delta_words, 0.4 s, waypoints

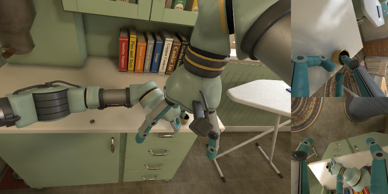R 99 249 202, 0 100 0, -78 0 63, 142, tips 0 -82 147, 71 41 147, -71 41 147. L 214 455 432, 70 66 27, 62 -75 25, 10, tips 0 0 147, 16 -10 108, -16 -10 108. Camera 478, 8 64 77, 99 -13 0

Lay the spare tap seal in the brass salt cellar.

R left 1 tipaway 0 L left 161 up 2 near 5 tipnear 8 tipleft 19 close 1i500500500m500500500
